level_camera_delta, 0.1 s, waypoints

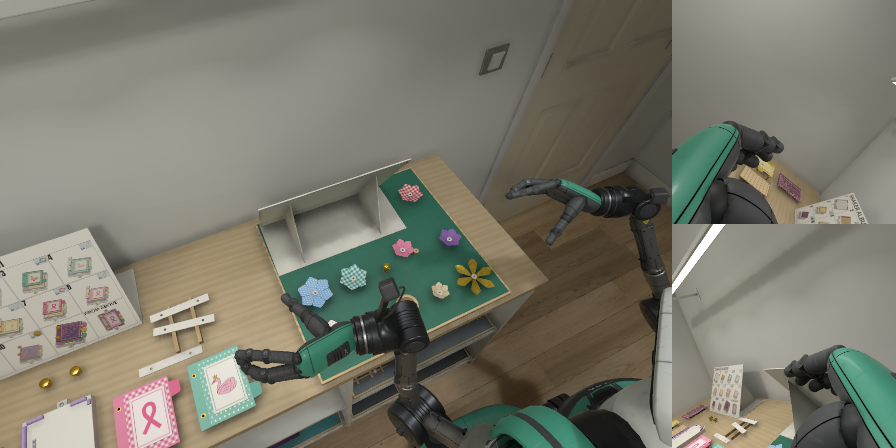R 392 645 484, -82 34 -47, -58 -41 71, 96, tips 15 -12 123, 21 106 124, 4 106 125, -13 107 122, -28 104 102. L -121 582 228, -88 14 45, 47 16 87, 96, tips 15 12 123, 21 -106 124, 4 -106 125, -13 -107 122, -28 -104 102. Base. Camera 1829, -2 81 59, 100 2 0

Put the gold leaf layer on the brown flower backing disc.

R501500500500500500500 L501499500500500500500 B506551516
